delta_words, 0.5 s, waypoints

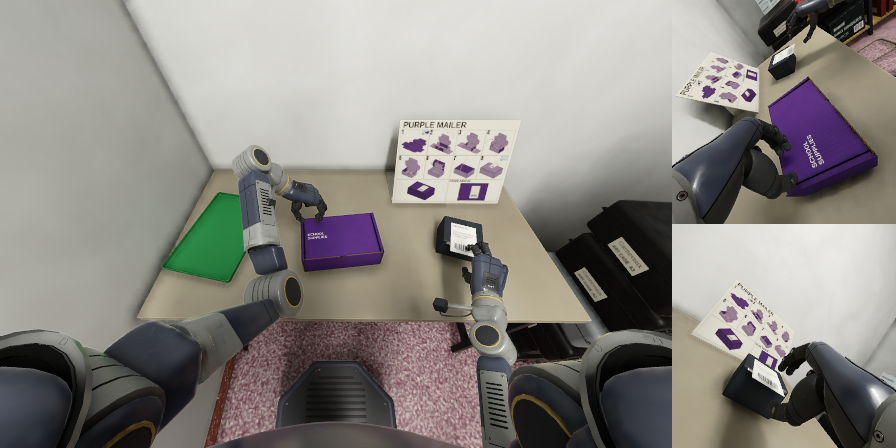R 372 557 305, 24 69 68, 23 -72 65, 46, tips 15 17 124, 24 77 125, 6 80 125, -10 40 66, -21 39 60. L -81 531 436, 0 100 0, -98 0 -19, 32, tips 15 -24 124, 24 -70 125, 6 -70 126, -10 -40 66, -22 -39 60. Base. Head 0 52. Camera 1459, 0 79 61, 100 0 0

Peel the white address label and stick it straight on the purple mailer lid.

R left 1 down 4 away 5 tipaway 9 ccw 1 tipright 3 close 18t500509500i500489500m500488500r500500499l500500499 L right 1 open 1t500500500i500500500m500500500r500499500l500500500 B500500500 E500500
